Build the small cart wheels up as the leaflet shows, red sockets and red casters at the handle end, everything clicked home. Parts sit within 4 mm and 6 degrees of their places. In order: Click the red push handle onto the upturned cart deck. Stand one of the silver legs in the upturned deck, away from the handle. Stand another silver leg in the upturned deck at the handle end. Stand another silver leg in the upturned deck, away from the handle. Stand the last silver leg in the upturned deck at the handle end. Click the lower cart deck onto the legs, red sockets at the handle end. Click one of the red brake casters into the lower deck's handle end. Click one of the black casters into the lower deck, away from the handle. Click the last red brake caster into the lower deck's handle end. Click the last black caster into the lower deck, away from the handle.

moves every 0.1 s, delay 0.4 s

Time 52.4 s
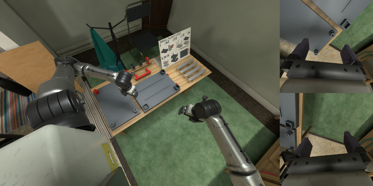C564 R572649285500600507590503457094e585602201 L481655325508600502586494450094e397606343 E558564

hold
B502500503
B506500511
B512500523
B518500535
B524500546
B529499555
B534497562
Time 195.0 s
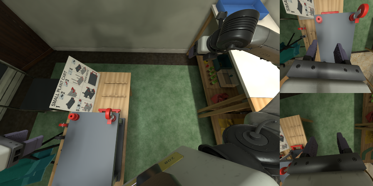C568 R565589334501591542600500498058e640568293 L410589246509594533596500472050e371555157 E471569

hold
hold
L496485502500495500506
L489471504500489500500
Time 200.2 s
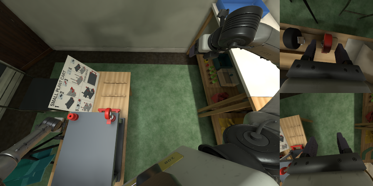C569 R565588334501591542600500498058e640569294 L348701261466594501503500600056e375597207 E471569

L499503500500500500460
hold
L499500500500500500460
L500500500500500500461
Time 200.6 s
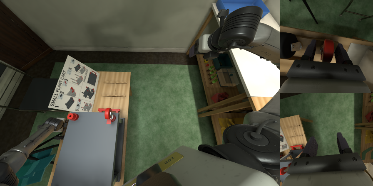C569 R565588334501591542600500498058e640569294 L346706261466594500502500600056e378601209 E471569

hold
hold
hold
L500492500
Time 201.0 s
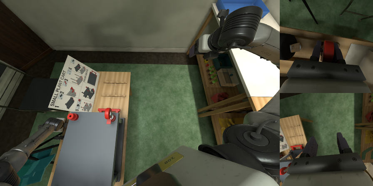C569 R565588334501591542600500498058e640569294 L346706261466594500502500600027e378601209 E471569

L500483500
L500474500500502500500
L500468500500504500500e488475488
L503458501500510499500e486468482
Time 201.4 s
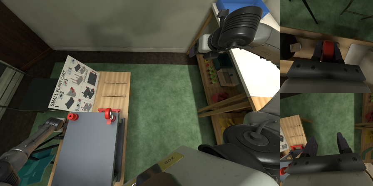C569 R565588334501591542600500498058e640569294 L346705261466594500502500600026e377600209 E471569

L505450502500516499500e486465476
L507446503500519500500e488465472
L510446503500520500500e490468474
L512447503500520500500
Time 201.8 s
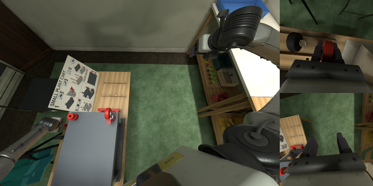C569 R565588334501591542600500498058e640569294 L346691261466594503509500600026e372590203 E471569

L513447504500519500500
L515447504500519500500
L517449505500519499500
L519449505500519500500
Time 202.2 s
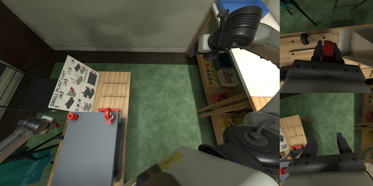C569 R565587334501591542600500498058e640569294 L350668262468594513537500593026e368575191 E471569

L520450505500520500500e501481485
L523451506499520500500
L525452506499519500500
L527454506500519499500
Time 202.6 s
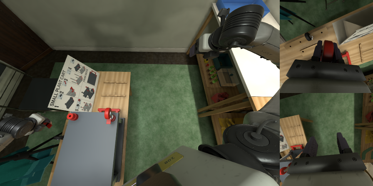C569 R565587334501591542600500498058e640569294 L358645264473594521561500579026e367567181 E471569

L530454507500519499500
L534457508500519500500
L539462509500519500500
L543469509500520500500e501484510
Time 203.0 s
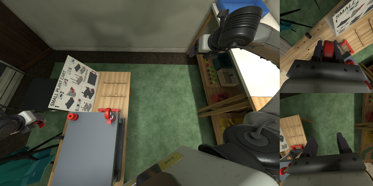C569 R565588334501591542600500498058e640569294 L368625266480594528582500558026e368561175 E471569

L547477509500520500500
L548493510500519499500
L546511509500518499500
L534527507500517499500
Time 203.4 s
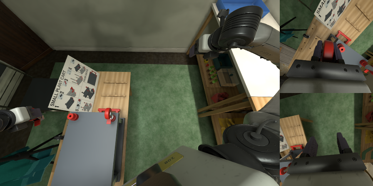C569 R565588334501591542600500498058e640569294 L385609270489594532595500532026e368555177 E471569

L519536503500515500500
L507530501500509500500
L501517500
L499507500
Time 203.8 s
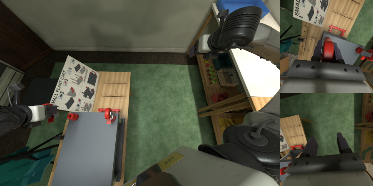C569 R565588334501591542600500498058e640569294 L403612273498594534600500505026e368554186 E471569

L499503500
L500501500
hold
hold
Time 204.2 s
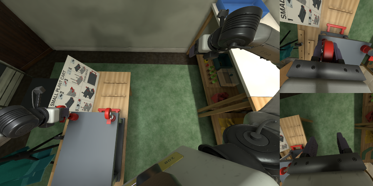C569 R565588334501591542600500498058e640569294 L405621274501594534600500497026e368558188 E471569

L500500500
L500502501
L499505501
L499507500
L500507500
L500507500
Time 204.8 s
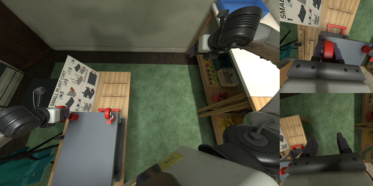C569 R565588334501591542600500498058e640569294 L405622274501594534600500498026e368558188 E471569

L500506500
L500507500
L500507500
L500507500
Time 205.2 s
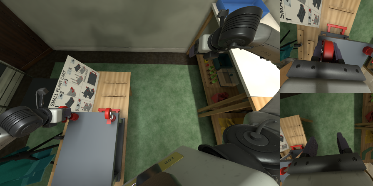C569 R565588334501591542600500498058e640569294 L405625274501594534600500498026e367560189 E471569

L500506500
L500506500
L500507500
L500510500
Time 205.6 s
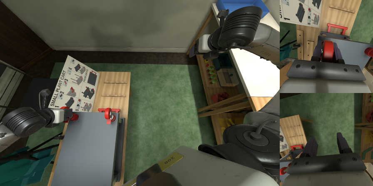C569 R565588334501591542600500498058e640569294 L405628274501594534600500498026e367561189 E471569

L500513500
L500515500
L500516500
L500516500
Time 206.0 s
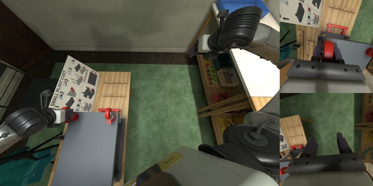C569 R565588334501591542600500498058e640569294 L405629274501594534600500498026e368561189 E471569

hold
hold
L500502500
L500503500500500500524
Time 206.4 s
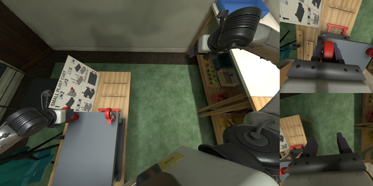C569 R565588334501591542600500498058e640569294 L405629274501594534600500498026e368562189 E471569

hold
L500502500
hold
hold
hold
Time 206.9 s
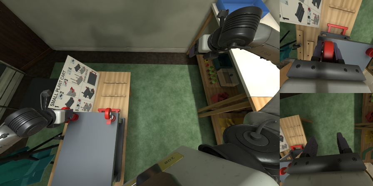C569 R565588334501591542600500498058e640569294 L405629274501594534600500498026e367561189 E471569

L499498500
L500489496
L500479492
L500470489
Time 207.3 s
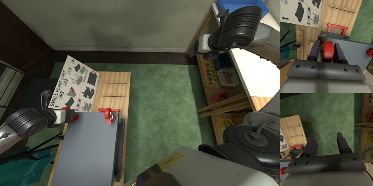C569 R565588334501591542600500498058e640569294 L405629274501594534600500498048e367562189 E471569

L498465487500499500506
L495461484500493500500
L489461481500486500500
L478470477500483500500
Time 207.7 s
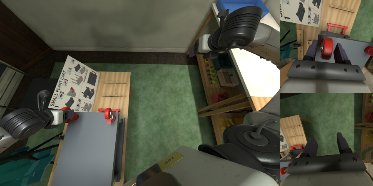C569 R565588334501591542600500498058e640569294 L405623271501594534600500498050e367559185 E471569

L468484475500482500500e504501463
L462501476500481500500
L461516478500481500500
L464528480499482500500
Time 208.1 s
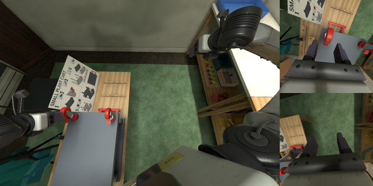C569 R565588334501591542600500498058e640569294 L401607264496594534599500511056e368557173 E471569

L467534483499482500500
L470537486500482501500
L473540487500481501500
L477542488500481500500
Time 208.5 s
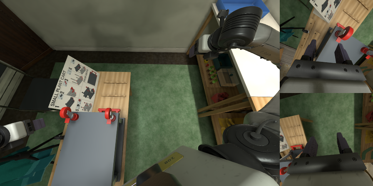C569 R565588334501591542600500498058e640569294 L385609254487594532593500538056e370561159 E471569

L478543489500482500500
L480544490500482500500
L481545491500482500500
L483546492500482500500e495504516
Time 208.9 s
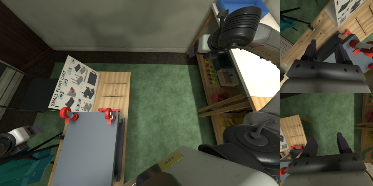C569 R565588334501591542600500498058e640569294 L373626248479594527579500562056e371566157 E471569

L484546493500482501500
L485545494500481501500
L486547493500481500500e497516521
L487547494501482500500e498519522
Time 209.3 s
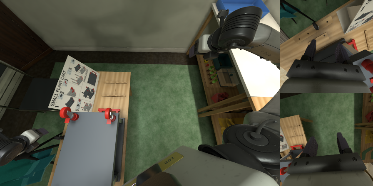C569 R565588334501591542600500498058e640569294 L364645244473594520559500580056e370569161 E471569

L487547494500482500500e499521523
L488545496500482500500e500521526
L489543497500483500500
L491535497500486501500
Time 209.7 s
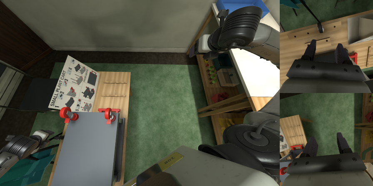C569 R565588334501591542600500498058e640569294 L358665241468594512535500594056e368574171 E471569

L493526498500490501500
L495515499500494500500
L497507500500497500500
hold
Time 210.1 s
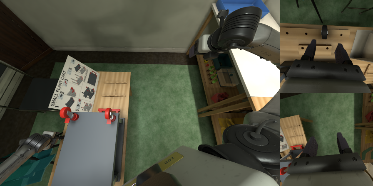C569 R565588334501591542600500498058e640569294 L353684239466594503510500599056e369584181 E471569

hold
hold
L496507500
L493515499500500499500
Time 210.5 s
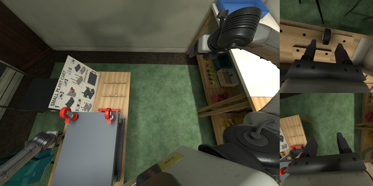C569 R565588334501591542600500498058e640569294 L351690239465594500502500600056e369586184 E471569

L492522499
L491524500
L491524501
L492520500
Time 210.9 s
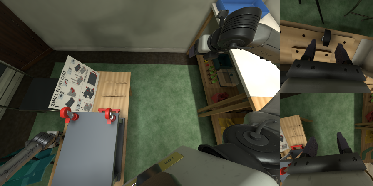C569 R565588334501591542600500498058e640569294 L350693239466594500502500600056e370588185 E471569

L495515500
L497510500501500500460
L498505500501500500460
L499502500500500500460
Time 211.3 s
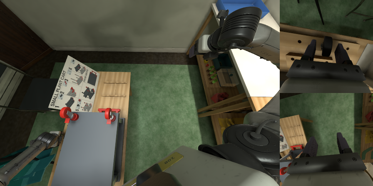C569 R565588334501591542600500498058e640569294 L346703239466594500502500600056e372594190 E471569

hold
L500500500500500500460
L500500500500500500460
hold
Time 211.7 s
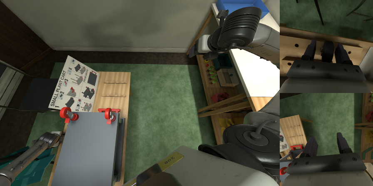C569 R565588334501591542600500498058e640569294 L345706239466594501502500600049e372596192 E471569

L500500500
hold
hold
hold
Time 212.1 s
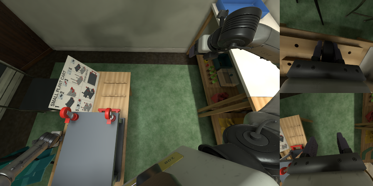C569 R565588334501591542600500498058e640569294 L345706239466594501502500600027e372597192 E471569

L500492500e497493499
L500483500e495486495
L499474500
L499467499
L500456500
L500447501
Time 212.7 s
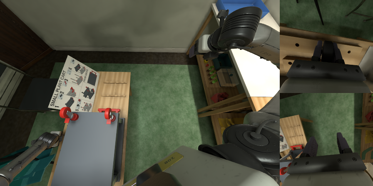C569 R565588334501591542600500498058e640569294 L345703239466594501502499600026e371593191 E471569

L499444500
L500444500500500501500
L500443500
L500444501
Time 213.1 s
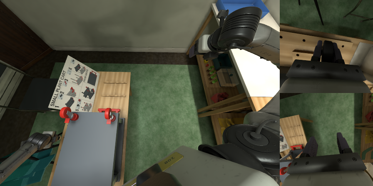C569 R565588334501591542600500498058e640569294 L345685239466594501502499600026e369583181 E471569

L499443501e501481480
L500443501
L500444500
L500444500
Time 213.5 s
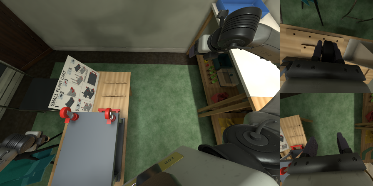C569 R565588334501591542600500498058e640569294 L345660239465594501502499600026e368574169 E471569

L500444500
L499443501
L499444501
L500445501499500500500
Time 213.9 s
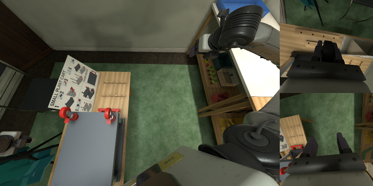C569 R565587334501591542600500498058e640569294 L345636239465594501502499600026e370567161 E471569

L500449500
L500456500e500490502
L500467500e500490503
L500479501
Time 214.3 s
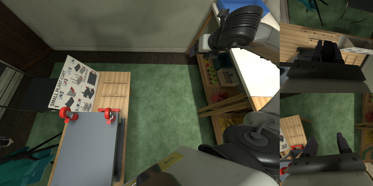C569 R565587334501591542600500498058e640569294 L345611239465594501502500600026e371564157 E471569

L500491500
L500497500
hold
hold
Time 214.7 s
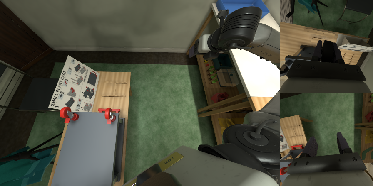C569 R565588334501591542600500498058e640569294 L345597239465594501502500600026e371561158 E471569

hold
hold
L500500501
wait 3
B498501501
B492504503
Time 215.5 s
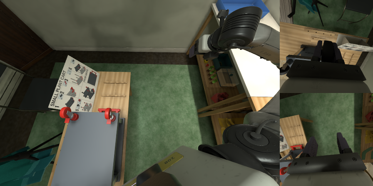C569 R565588334501591542600500498058e640569294 L345596239465594501502500600026e371561158 E471569

B484509507
B475515511
B467519514
B460524516
B454528519
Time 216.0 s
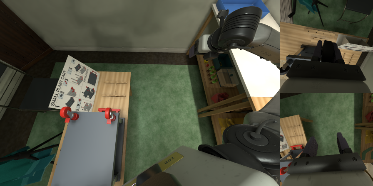C568 R565588334501591542600500498058e640569293 L345597239465594501502500600026e371561156 E471569

B449532522
L500500499 B446535523
B444538524
B444540525
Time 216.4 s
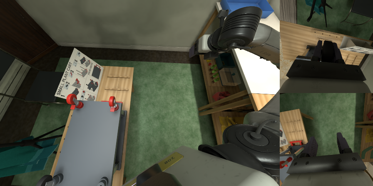C569 R565588334501591542600500498058e639569292 L345597239465594501502500600026e371561154 E471569

B444541525
B446541524
B449540524
B453538522
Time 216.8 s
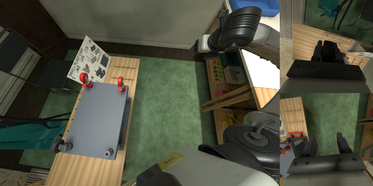C569 R565588334501591542600500498058e639569291 L345597239465594501502500600026e370561153 E471569

B458536520
B464532518
B470527515
B477522511
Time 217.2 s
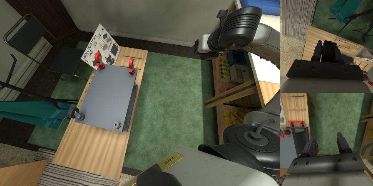C569 R565588334501591542600500498058e639569292 L345596239465594501502500600026e370561154 E471569

B484516508
B491508505
hold
hold
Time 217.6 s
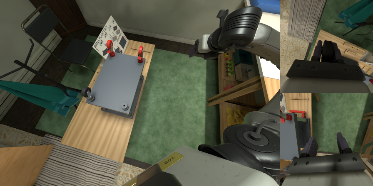C569 R565588334501591542600500498058e639569293 L345596239465594501502500600026e370561156 E471569

hold
hold
hold
hold
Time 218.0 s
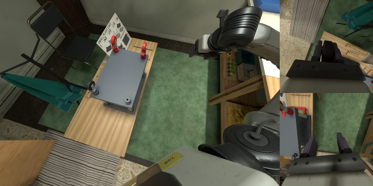C569 R565588334501591542600500498058e640569294 L345597239465594501502500600026e370561158 E471569

L507497515500505500500
L515494531500511500500
L523492542500515500500
L529492545500517500500
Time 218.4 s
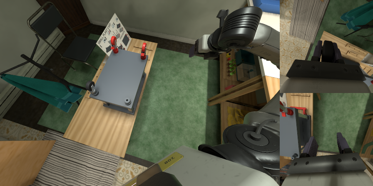C569 R565588334501591542600500498058e640569294 L345597239465594501502500600026e371561158 E471569

L535493545500518500500
L538494544500518500500e498488535
L541495541500518499500e500487535
L543496538500518499500e501490534
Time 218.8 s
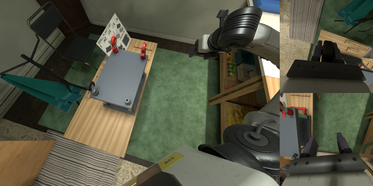C569 R565588334501591542600500498058e640569294 L352594253466594506519500598026e368557170 E471569

L545497535500519500500e503491535
L547498533500519500500
L549499531500518500500
L551500529500518499500
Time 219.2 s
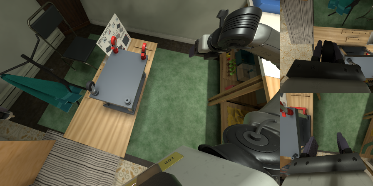C569 R565588334501591542600500498058e640569294 L369592271469594515544501590026e368552186 E471569

L552501526500518499500e508493534
L553502523500518500500e510493535
L554503520500518500500e511495534
L555504517500518499500e512496533
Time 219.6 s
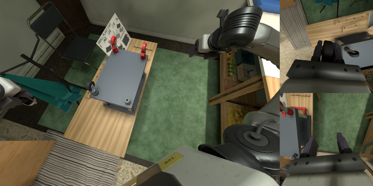C569 R565588334501591542600500498058e640569294 L390591285474594522567501574026e370550201 E471569

L555505515500518499500
L556506513500518500500
L556508510500519500500
L556510507501519499500
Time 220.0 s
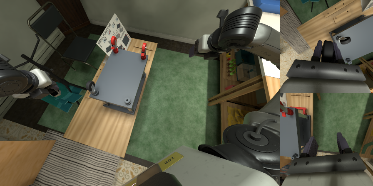C569 R565588334501591542600500498058e640569294 L413592294481594528584501554026e375547216 E471569

L556512504500518499500e521501533
L556513502500518500500
L555515500500518500500
L555519497500518499500
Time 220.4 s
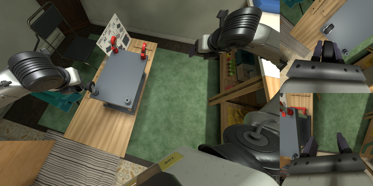C569 R565588334501591542600500498058e640569294 L437596299490594532596501529026e382548231 E471569

L552523494500518499500
L548527492500518500500
L537533492500516500500
L526536493500514499500
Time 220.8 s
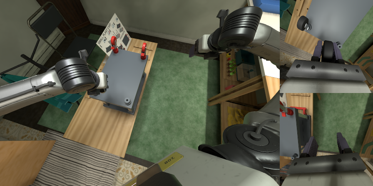C569 R565588334501591542600500498058e640569294 L461602300499594533600501502026e393550245 E471569

L513527496500509500500
L504516498500503500500
L499507500
L499503500
